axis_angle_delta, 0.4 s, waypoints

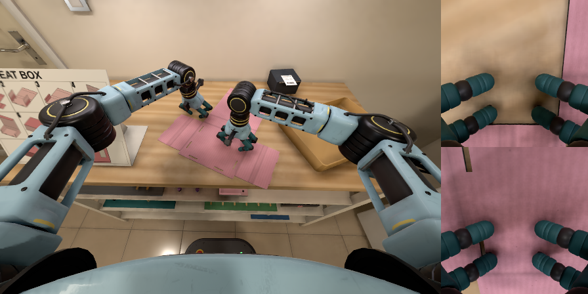R 477 -59 -4, 0 0 -100, 46 89 0, 34, tips 19 -25 110, 19 25 110, -19 25 110, -19 -25 110. L 654 99 -1, 23 -12 -97, -45 -89 0, 35, tips 19 25 110, 19 -25 110, -19 -25 109, -19 25 109. Base. Head 0 54. Camera 125 -1 480, 58 0 -81, 0 -100 0

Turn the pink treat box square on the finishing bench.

right position: 0.0 0.0 -0.3; rotation: 0.01 0.01 1.00 4.1; gripper: 3.6; thumb: 0.0 0.0 0.0; index: 0.0 0.0 0.0; middle: 0.0 0.0 0.0; ring: 0.0 0.0 0.0
left position: -2.1 1.7 -0.4; rotation: 0.02 0.00 1.00 3.9; gripper: 3.5; thumb: 0.0 0.0 0.0; index: 0.0 0.0 0.0; middle: 0.0 -0.1 0.1; ring: 0.0 0.2 0.1
base: 0.0 0.0 0.0
